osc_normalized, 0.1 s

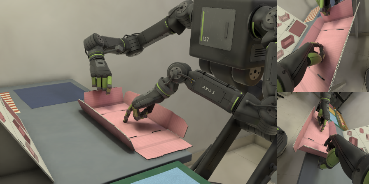R 450 -205 52, 3 13 -99, 22 97 13, 28, tips 16 17 107, 16 76 108, 6 44 75, -10 40 66, -21 39 59. L 424 19 8, 2 -3 -100, -75 67 -3, 0, tips 33 -78 94, 29 -110 122, 5 -40 64, -10 -37 58, -22 -38 55. Base. Camera 981 828 438, -53 -79 -31, -84 54 3

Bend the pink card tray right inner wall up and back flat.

[-0.006, -0.043, 0.004, -0.052, 0.015, 0.009, 0.42, 0.000, 0.000, 0.000, 0.000, 0.000, 0.000, 0.000, 0.000, 0.000, 0.000, 0.000, 0.000, 0.000, 0.000, 0.000, -0.001, -0.002, 0.000, 0.000, 0.000, 0.000, 1.00, 0.000, 0.000, 0.000, 0.000, 0.000, 0.000, 0.000, 0.000, 0.000, 0.000, 0.000, 0.000, 0.000, 0.000, 0.000, 0.000, 0.000, 0.000]
